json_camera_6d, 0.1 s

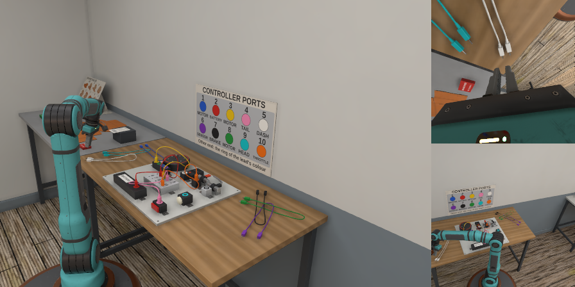R -701 5 1828, -30 89 35, -11 33 -94, 12. Base. Camera 725, 3 -94 -33
{"arm": {"position": [-0.701, 0.005, 1.828], "rotation": [0.948, 0.319, -0.004, -0.114, 0.329, -0.937], "gripper": 0.012}, "base": [0.000, 0.000, 0.000]}

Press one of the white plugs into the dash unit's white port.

{"arm": {"position": [-0.719, 0.046, 1.845], "rotation": [0.988, 0.124, -0.095, -0.132, 0.328, -0.935], "gripper": 0.012}, "base": [0.000, 0.000, 0.000]}
